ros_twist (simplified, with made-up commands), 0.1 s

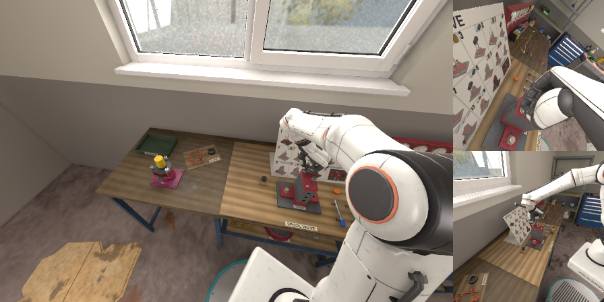R 587 144 224, 1 0 -100, 34 -94 0, 0, tips 21 63 172, 33 74 175, 8 80 176, -14 59 81, -31 58 73. Base. Camera 6 203 807, 56 40 -73, 58 -82 0

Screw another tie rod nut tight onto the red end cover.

twist: {linear: {x: 0.008, y: -0.003, z: -0.006}, angular: {x: 0.01, y: -0.01, z: -2.04}}
gripper: {position: 0.000}
thumb: {thumb_x: 0.000, thumb_y: -0.020, thumb_z: 0.015}
index: {index_x: 0.000, index_y: 0.000, index_z: 0.000}
middle: {middle_x: 0.000, middle_y: 0.010, middle_z: 0.006}
ring: {ring_x: 0.002, ring_y: 0.010, ring_z: -0.003}
little: {little_x: 0.000, little_y: 0.000, little_z: 0.000}
cmd_vel: {linear: {x: 0.000, y: 0.000}, angular: {z: 0.00}}
